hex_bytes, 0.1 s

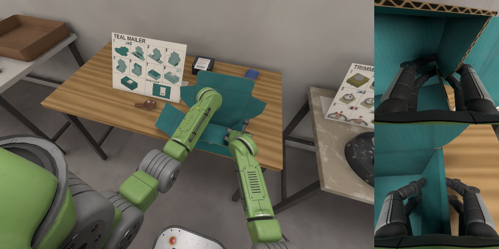R 242 691 457, 22 70 68, 95 0 -31, 28, tips 18 -27 145, 18 17 146, -18 17 146, -18 -36 147. L 25 703 497, -23 96 15, -93 -26 26, 0, tips 18 8 147, 18 -6 145, -18 -6 145, -18 9 147. Base. Camera 1501, 0 80 60, 100 0 0

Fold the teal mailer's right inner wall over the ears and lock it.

8027E97FD7F27EF7DFFBB800800800800800800800800800800800800800800800800800800FFF800800800800800800800800800800800800800800800
